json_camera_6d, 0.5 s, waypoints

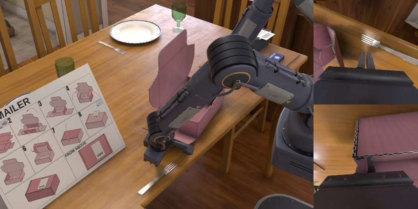R 161 -49 1614, -44 54 71, -49 51 -70, 9. L 6 165 1308, -2 48 88, -46 77 -43, 4. Base. Camera 941, 0 -80 -59
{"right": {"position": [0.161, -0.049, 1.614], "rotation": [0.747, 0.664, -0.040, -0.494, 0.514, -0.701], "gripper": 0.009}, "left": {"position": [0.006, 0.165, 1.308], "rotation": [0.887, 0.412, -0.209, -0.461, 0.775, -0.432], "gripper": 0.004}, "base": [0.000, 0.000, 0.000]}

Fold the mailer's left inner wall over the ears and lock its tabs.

{"right": {"position": [0.161, -0.047, 1.615], "rotation": [0.738, 0.674, -0.030, -0.497, 0.513, -0.700], "gripper": 0.000}, "left": {"position": [0.023, 0.130, 1.328], "rotation": [0.920, 0.363, -0.148, -0.387, 0.902, -0.192], "gripper": 0.044}, "base": [0.000, 0.000, 0.000]}
